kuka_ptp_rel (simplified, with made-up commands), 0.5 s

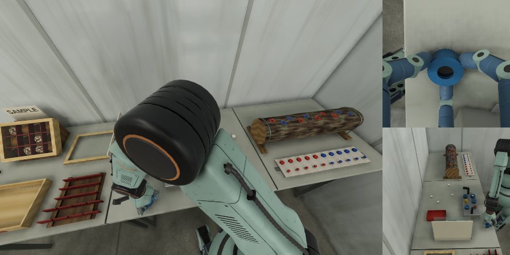R joints -51 33 118 -14 25 89, 244 343 838, -1 0 -100, 91 -41 0, 35, tips 0 -27 146, 22 12 145, -22 13 146. Torso joints 272. Base. Camera 48 190 1519, 63 -17 -75, -25 -97 0

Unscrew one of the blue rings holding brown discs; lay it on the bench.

PTP_REL {A1 -0.07, A2 0.01, A3 -0.05, A4 0.02, A5 0.06, A6 0.04}
GRIP(40.0)
SET_thumb({thumb_x 0.0, thumb_y -20.5, thumb_z 7.7})
SET_index({index_x 24.3, index_y 13.7, index_z 11.8})
SET_middle({middle_x -25.4, middle_y 15.8, middle_z 12.2})
